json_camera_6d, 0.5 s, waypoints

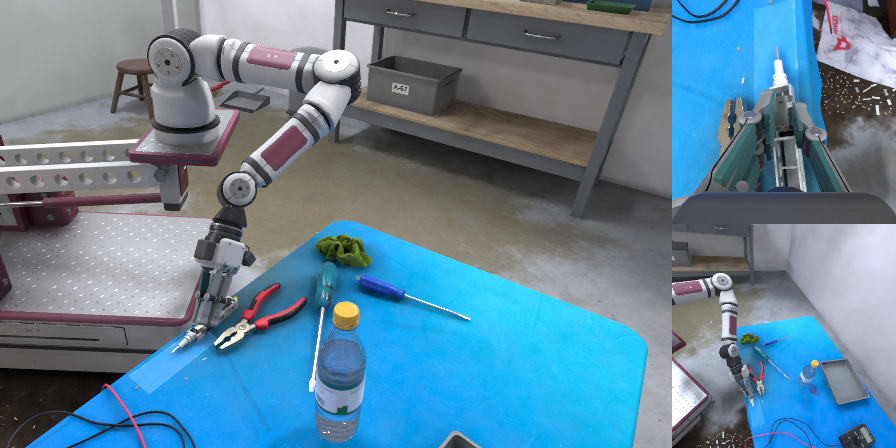R -250 172 943, -22 96 -17, -78 -6 62, 17. Camera 680, 6 -85 -52
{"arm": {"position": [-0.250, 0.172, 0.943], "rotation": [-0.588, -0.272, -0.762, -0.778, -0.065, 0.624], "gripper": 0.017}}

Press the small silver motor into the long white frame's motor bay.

{"arm": {"position": [-0.251, 0.170, 0.940], "rotation": [-0.619, -0.182, -0.764, -0.767, -0.067, 0.638], "gripper": 0.012}}
